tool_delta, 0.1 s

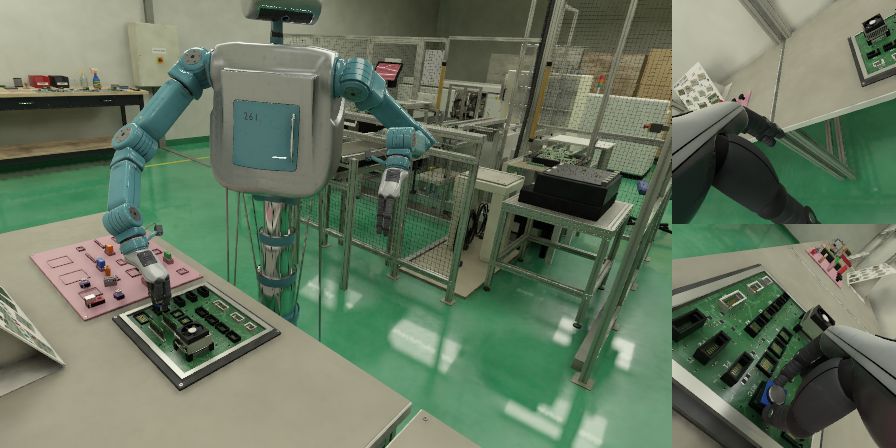R -402 595 874, 3 100 -2, 75 -4 -66, 11, tips 14 28 124, 18 62 125, 6 45 63. L 149 392 993, 0 100 0, 20 0 98, 96, tips 15 12 123, 21 -106 124, 4 -106 125. Base. Camera 622, 2 38 93, 100 -6 0

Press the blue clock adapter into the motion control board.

R500500495500500500489t504518495i499484495m500500500 L500500500 B500500500
